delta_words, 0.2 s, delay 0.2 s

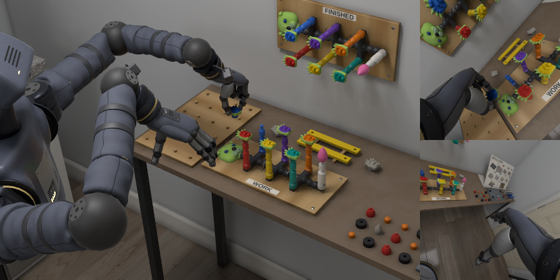R -117 881 1168, 0 100 0, 100 0 5, 96, tips 15 -12 123, 21 106 124, 4 106 125, -13 107 122, -28 104 102. L -3 1036 1580, -4 100 -3, -81 -5 -59, 13, tips 15 -27 124, 15 -65 125, 7 -45 63, -10 -42 56, -22 -42 51. Base. Camera 1205, -4 58 81, 100 7 0

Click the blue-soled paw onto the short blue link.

R right 0 tipaway 0 L right 63 down 9 near 11 ccw 13 tipleft 1 close 13t501483495i502515495m500500500r500500500l500500500 B500500500
